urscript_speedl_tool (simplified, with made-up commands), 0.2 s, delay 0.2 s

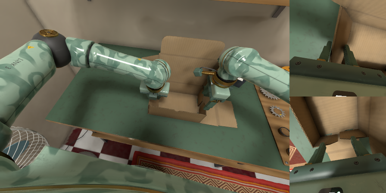R 265 443 277, -1 100 1, 18 0 98, 71. L 44 476 318, 4 97 25, 98 1 -19, 35. Base. Head 12 57. Camera 530, 0 83 55, 100 0 0

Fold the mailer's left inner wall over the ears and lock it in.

right: speedl(in_tool([0.000, 0.000, 0.000, 0.00, 0.00, 0.00]), a=5)
right: rq_move(88)
left: speedl(in_tool([-0.005, -0.019, 0.028, 0.20, 0.38, 0.16]), a=5)
left: rq_move(212)
set_base([0.000, 0.000, 0.00])
set_head([0.00, 0.00])
